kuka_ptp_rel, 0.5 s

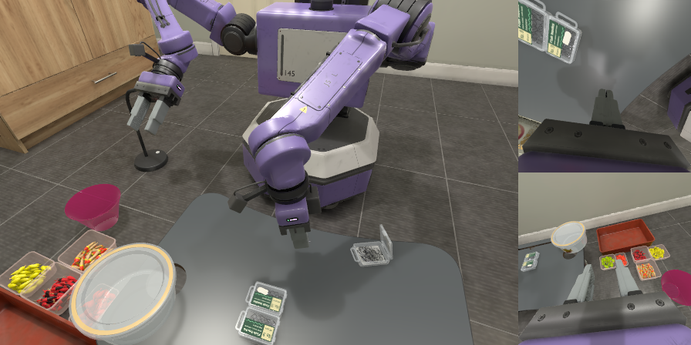R joints 170 58 12 136 36 54 74, 528 -284 459, 82 -4 -57, -5 -100 0, 40. L joints 119 -9 21 56 -3 -85 163, 615 111 334, -2 22 -97, -94 -32 -5, 1. Torso joints 129. Camera 948 166 775, -71 -29 -64, -36 93 -2

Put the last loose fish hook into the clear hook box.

R: PTP_REL {A1 -0.10, A2 0.06, A3 -0.04, A4 0.03, A5 -0.22, A6 0.01, A7 0.11}
L: PTP_REL {A1 8.66, A2 1.38, A3 -3.36, A4 19.72, A5 -15.13, A6 6.38, A7 -10.03}
L: GRIP(3.1)
